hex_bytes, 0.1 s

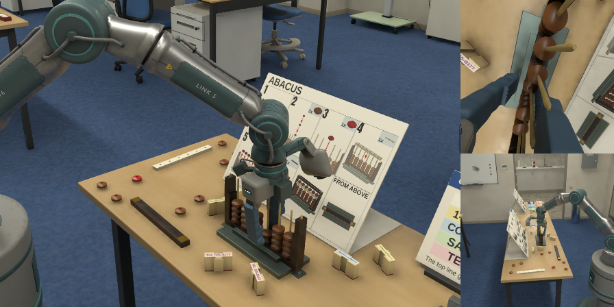R 96 656 956, 7 100 7, 77 -10 63, 34. Base. Camera 709, 1 45 89, 100 -1 0

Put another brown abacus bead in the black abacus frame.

80181B76C8008008009DF800800800
